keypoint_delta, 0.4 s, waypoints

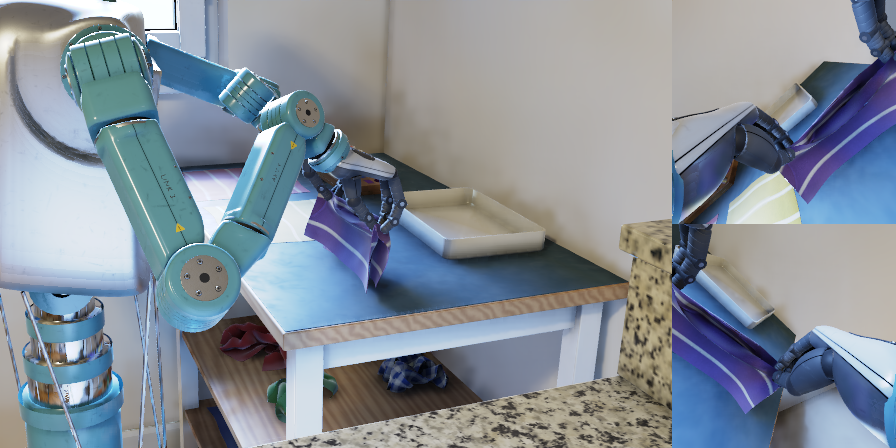R 70 395 1224, 18 98 7, 91 -19 36, 0, tips 17 44 122, 21 57 125, 4 55 124. L -1 397 1400, 19 98 8, -91 20 -36, 0, tips 15 -43 122, 21 -58 124, 5 -58 124. Base. Camera 508, 1 31 95, 100 -2 0

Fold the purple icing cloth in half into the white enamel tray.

R511471529525495511524490510t501519491i499484493m500495498 L512471528530494511521492507t503482492i499514494m500505497 B500500500
